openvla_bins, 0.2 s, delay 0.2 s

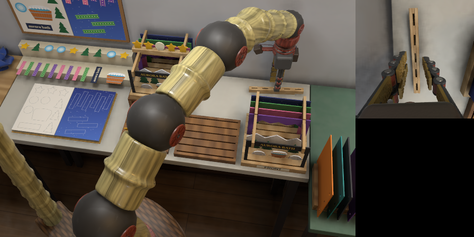R 345 -126 1454, 7 54 84, -9 84 -54, 30. Base. Camera 1172, -6 -59 -81

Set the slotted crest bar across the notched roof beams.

128 131 132 128 128 128 58 128 128 128
